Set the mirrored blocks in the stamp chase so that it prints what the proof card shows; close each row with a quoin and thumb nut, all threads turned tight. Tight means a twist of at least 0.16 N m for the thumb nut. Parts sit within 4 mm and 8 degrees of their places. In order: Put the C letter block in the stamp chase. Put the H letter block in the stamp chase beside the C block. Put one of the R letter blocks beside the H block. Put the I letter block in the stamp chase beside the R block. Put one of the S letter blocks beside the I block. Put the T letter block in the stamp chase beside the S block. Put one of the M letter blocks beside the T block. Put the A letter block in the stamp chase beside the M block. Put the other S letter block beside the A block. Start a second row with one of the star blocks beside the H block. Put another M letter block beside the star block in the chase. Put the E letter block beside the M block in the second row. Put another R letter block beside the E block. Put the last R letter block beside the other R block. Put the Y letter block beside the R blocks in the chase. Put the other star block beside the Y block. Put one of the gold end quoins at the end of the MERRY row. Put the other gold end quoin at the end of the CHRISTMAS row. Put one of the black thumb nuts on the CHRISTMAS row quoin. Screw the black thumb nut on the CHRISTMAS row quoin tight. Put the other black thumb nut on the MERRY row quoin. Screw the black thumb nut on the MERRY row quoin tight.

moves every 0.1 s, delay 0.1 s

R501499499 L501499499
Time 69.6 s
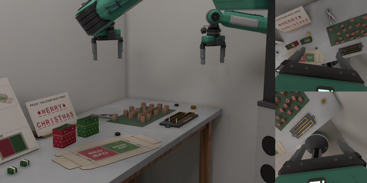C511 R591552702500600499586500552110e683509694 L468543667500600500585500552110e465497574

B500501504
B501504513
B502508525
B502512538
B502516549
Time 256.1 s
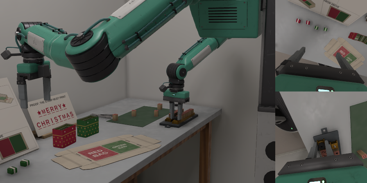C511 R545612668500600500413500549027e611508712 L421564541500600500535500594110e476519466

R504499499500449499500
R503499499500462500490
R501499499500493500500
R499499499500524500500
R498499500500545501500
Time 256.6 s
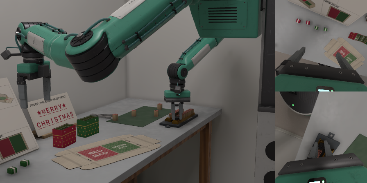C511 R546612667500600500400500496021e609505714 L421564541500600500535500594110e476519466

R497499501500555501495
R497499502500559500500e505507496
R498499502500558500500
R499499503500551500500
R500499502500537500510
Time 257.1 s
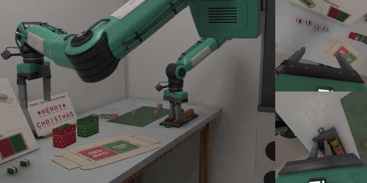C511 R544612668500600500443500582021e612509711 L421564541500600500535500594110e476519466

R501499500500507500506
R502499498500477500500
R502499497500456500500
R503499497500445500500
R504499497500441500500
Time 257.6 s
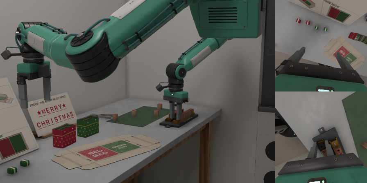C511 R545612668500600500426500567027e612509711 L421564541500600500535500594110e476519466

R504499497500442500500
R504499499500449500500
R503499500500462500489
R501500500500493500500
R499500499500523500500
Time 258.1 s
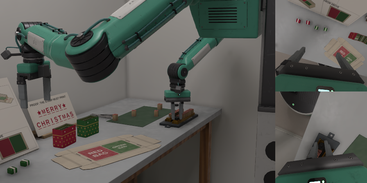C511 R546612667500600500401500487023e609505714 L421564541500600500535500594110e476519466

R498500500500544500500
R497500500500556500493
R497499501500560500504
R498499502500558500500e505507495
R499499502500550500500
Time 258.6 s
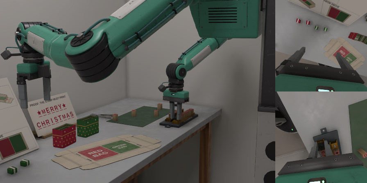C511 R544612668500600500428500569023e612509712 L421564541500600500535500594110e476519466

R499499502500538500510
R500499500500508500504
R502500498500477500500
R503499497500455500500
R503499497500445500500
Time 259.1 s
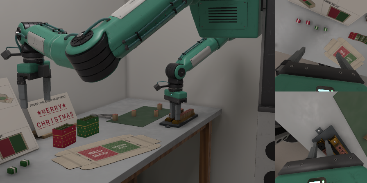C511 R544612668500600500441500581027e612510711 L421564541500600500535500594110e476519466

R504499497500441500500
R504499497500442500500
R504499498500449500500
R503499500500462500490
R502500500500493500500
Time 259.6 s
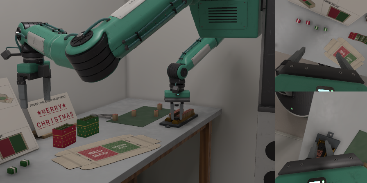C511 R546612667500600500400500494027e609506713 L421564541500600500535500594110e476519466

R500500500500524500500
R498499500500544500500
R497499500500555500500
R497499501500559500500
R498500502500558500500e505508495
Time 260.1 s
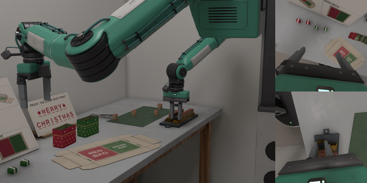C511 R545612668500600500415500552023e611507712 L421564541500600500535500594110e476519466

R498500502500551500500
R499499502500540501493
R500499501500523501504
R500499500500508500500
hold
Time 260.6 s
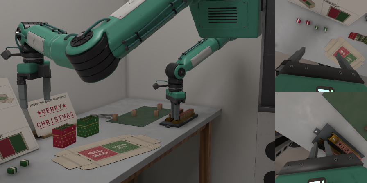C511 R544612669500600500468500595023e614510710 L421564541500600500535500594110e476519466

R500499500500500500500
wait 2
R501499499500484500510
R502499497500467500504
R502499497500453500500
R504500497500445500500
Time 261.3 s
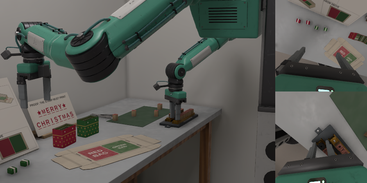C511 R544612668500600500447500585028e613510711 L421564541500600500535500594110e476519466

R505500497500442500500
R505499497500442500500
R504499498501449500500
R503499499501462500490
R501499500500493500500
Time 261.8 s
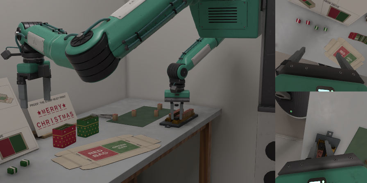C511 R546612667500600500400500501027e609506714 L421564541500600500535500594110e476519466

R499499500500524500500
R498499501500545500500
R497499502500555500495
R498499502500559500500e505507496
R498499503500558500500
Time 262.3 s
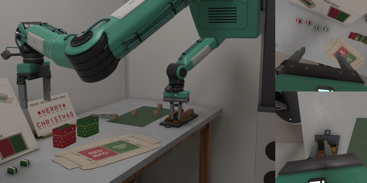C511 R545612667500600500409500542021e610508712 L421564541500600500535500594110e476519466

R499499503500552500500
R500499503500538500510
R502499501500508500506
R502499498500477500500
R502499496500455500500
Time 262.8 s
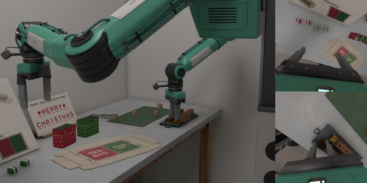C511 R544612669500600500459500591031e613510711 L421564541500600500535500594110e476519466

R503499496500445500500
R504499497500442500500
R505499498500442500500
R504499499500449500500
R503500499500462500489
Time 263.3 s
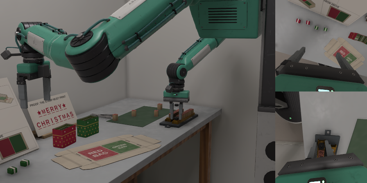C511 R546612667500600500402500518027e609506713 L421564541500600500535500594110e476519466

R501500499500492500500
R499499499500523500500
R498499500500545500500
R497499501500555500493
R497499502500559500504e505507495
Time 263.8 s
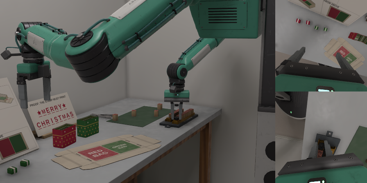C511 R545612667500600500402500522023e610507713 L421564541500600500535500594110e476519466

R498499502500558500500
R499499502500551500500
R501499499500491500500
hold
hold
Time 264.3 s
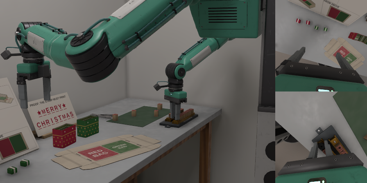C511 R544612668500600500438501579023e612509711 L421564541500600500535500594110e476519466

hold
hold
R501499499500488500510
R502499499501476501505
R503499500501466501500
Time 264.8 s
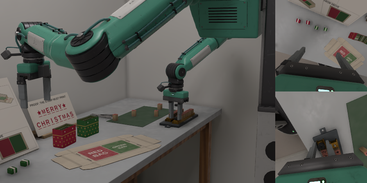C511 R544612668500600500422500562030e611508712 L421564541500600500535500594110e476519466

R504499500500460500500
R503499500500463499500
R502500500500471500485
R502500500500484500500
hold
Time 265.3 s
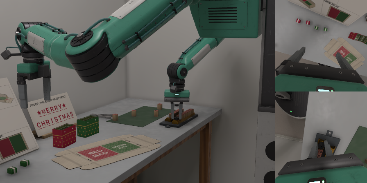C511 R546612668500600500400500507023e609506713 L421564541500600500535500594110e476519466

hold
hold
R500500500500505500500
R500500500500510500500
R500500500500513500500
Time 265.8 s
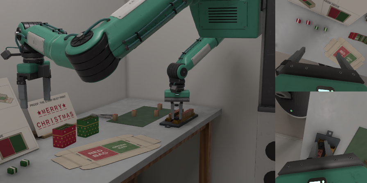C511 R546612668500600500400500509022e609505714 L421564541500600500535500594110e476519466

R500500500500514500500
R500500500500512500500
R500500500500509500500
hold
hold
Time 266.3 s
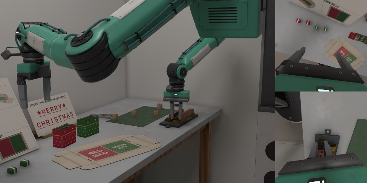C511 R545612668500600500404500528022e610506713 L421564541500600500535500594110e476519466

R501500500500501500510
R501500500500501500506
R500499500
R500496499
R501493500
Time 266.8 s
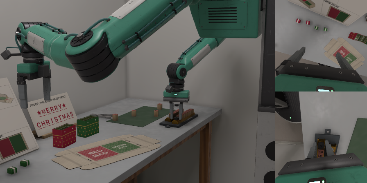C511 R545612668500600500404500529028e610506713 L421564541500600500535500594110e476519466

R501490503501502501500
R502489509501505501505
R503491523500511500500
R505495540499518500500
R506497553499525500500
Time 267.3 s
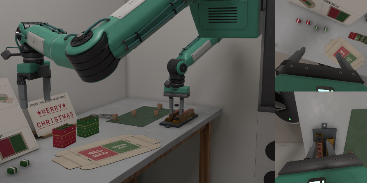C511 R546607676500600500408500540033e612501715 L421564541500600500535500594110e476519466

R507499561500528500500
R507499563500529500500
R507499564500530500500
R507499564500530500500
R507498563501529500500
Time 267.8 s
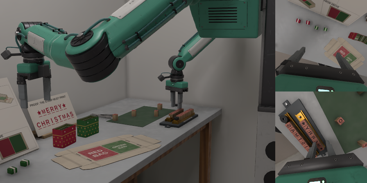C511 R550607709500600499442500581033e618489718 L421564541500600500535500594110e476519466

R507498563501529500500
R506499563500530500500
R507499563500530500500
R507499562501529500500
R507501559501527500500e487513499
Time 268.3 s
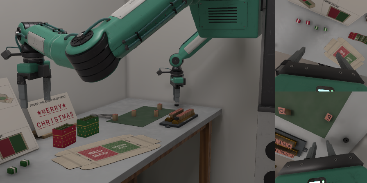C511 R553607743500600499493501600033e617488718 L421564541500600500535500594110e476519466

R506504553500525500500
R504507539500519501500
R503510522501511500500
R502509510501505500500
R501506503
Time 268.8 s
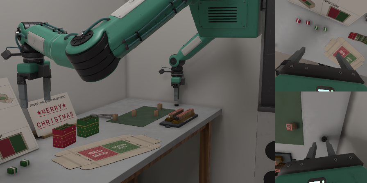C511 R555611765500600499528501596033e611497717 L421564541500600500535500594110e476518466

R501503499
hold
hold
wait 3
R500498498
hold
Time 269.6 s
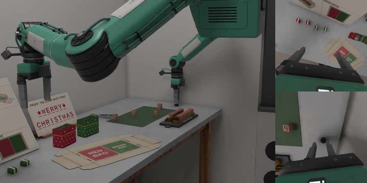C511 R556613765500600500528500596033e609499716 L421564541500600500535500594110e476518466

hold
hold
R500498501500504500500
R500499503500508500500
R500502504500512500500
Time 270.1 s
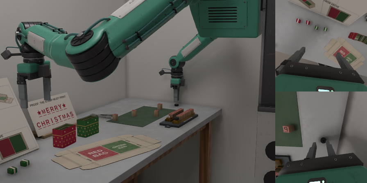C511 R555613766500600500532500595033e609499716 L421564541500600500535500594110e476518466

R501506504500513500500
R501510503500510500500
R501512501501505500500
R500511500
R501508499500500500467
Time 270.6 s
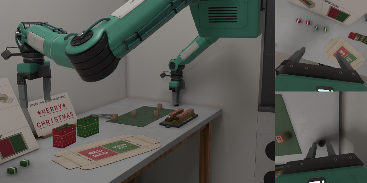C511 R555618768500600500547500589033e606503715 L421564541500600500535500594110e476518466

R500503499500500500500
hold
hold
R501498499
R501494499
R501487499
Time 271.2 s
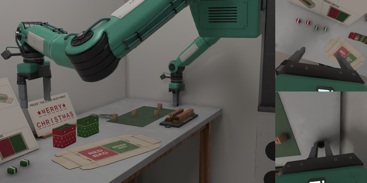C511 R555619768500600500547500589023e605505714 L421564541500600500535500594110e476518466

R500478497500499500500
R499473492500496500500
R497474480500488500500
R495479466500480500500
R492487454500473500500
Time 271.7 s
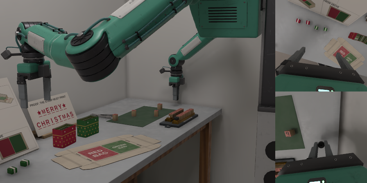C511 R555609764500600500539500592023e611496717 L421564541500600500535500594110e476518466

R491494446500468500500
R490498442500466500500
R490499441500465500500
R489499441499465500500e499498501
R489499441499465500500e496501501
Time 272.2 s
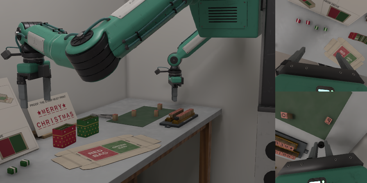C511 R549606736500600501482499598023e617488718 L421564541500600500535500594110e476518466

R490499441500464500500
R490499441500464500500
R490499441500465500500
R490500441500465500500
R490500443500466500500
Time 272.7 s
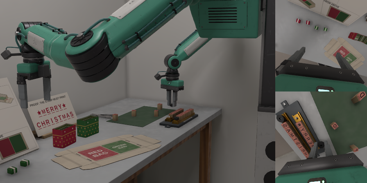C511 R543606705500600500425500566023e615491718 L421564541500600500535500594110e476519466

R490501446500468500500
R492503456500474500500
R495504467500481500500 L501499499
R498503481500489500500
R500502493
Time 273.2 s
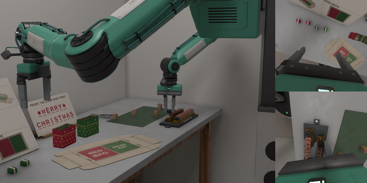C511 R538607680500600500402500519023e609502715 L421564541500600500535500594110e476519466

hold
R501500499500500500500
hold
hold
hold
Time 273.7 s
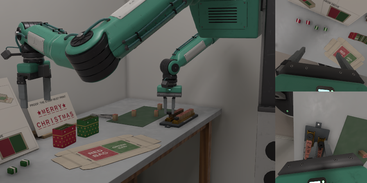C511 R538608678500600500401500515023e608503715 L421564541500600500535500594110e476519466

hold
R501500500
hold
R501500500
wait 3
R501501500
R501503500
R501505500
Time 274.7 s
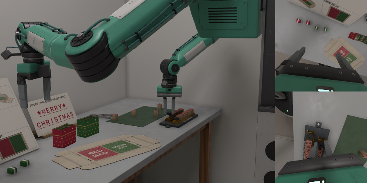C511 R538609678500600500401500515023e608503715 L421564541500600500535500594110e476519466

R501505500
R501504500
R501504499
hold
R501502500
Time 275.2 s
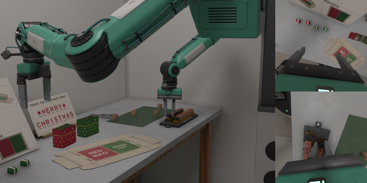C511 R538611679499600500401499515023e608504714 L421564541500600500535500594110e476519466

hold
hold
R501499500500500500500
hold
hold
hold
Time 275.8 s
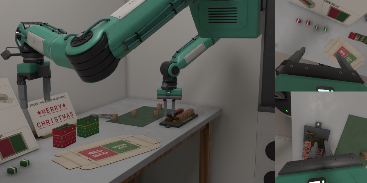C511 R538611679499600500401500515023e608504714 L421564541500600500535500594110e476519466

R500501500501510500504
R500502500501521500500
R500502500500537500500
R500502500500547500500
R500502501500541500500
